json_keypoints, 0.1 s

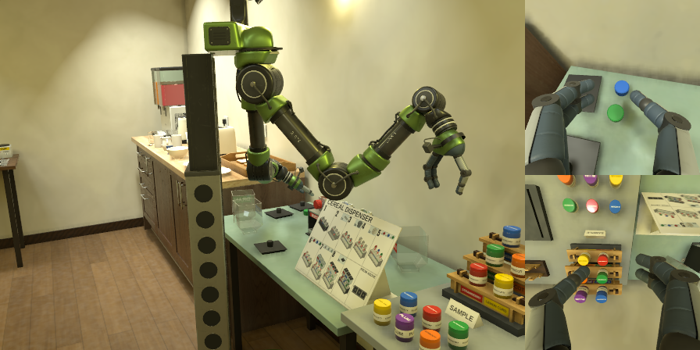R 563 -470 1160, 0 1 -100, -45 89 1, 65, tips 0 -41 145, 12 40 146, -12 40 146. L 357 666 864, 63 51 -59, 52 -84 -17, 50, tips 0 34 146, 12 -33 146, -12 -33 146. Base. Camera -9 -1707 1494, 6 97 -22, 100 -7 -4
{"right": {"points": [563.6, -471.3, 1280.5, 582.6, -507.7, 1160.0, 544.1, -432.4, 1160.9], "thumb": [0.0, -41.4, 145.3], "index": [11.5, 40.2, 146.3], "middle": [-11.5, 40.2, 146.4]}, "left": {"points": [281.7, 604.7, 934.6, 375.2, 636.9, 858.0, 338.6, 695.2, 869.8], "thumb": [0.0, 34.0, 145.5], "index": [11.5, -32.9, 146.5], "middle": [-11.5, -33.2, 146.5]}, "base": [0.0, 0.0, 0.000]}

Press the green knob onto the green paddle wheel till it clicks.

{"right": {"points": [563.6, -471.2, 1280.5, 582.7, -507.6, 1160.0, 544.1, -432.1, 1161.0], "thumb": [0.0, -41.3, 145.4], "index": [11.5, 40.5, 146.3], "middle": [-11.5, 40.5, 146.4]}, "left": {"points": [279.8, 604.5, 897.2, 373.0, 636.5, 820.2, 336.3, 695.1, 832.1], "thumb": [0.0, 34.2, 145.8], "index": [11.5, -32.8, 146.9], "middle": [-11.5, -33.4, 147.0]}, "base": [0.0, -0.1, 0.000]}
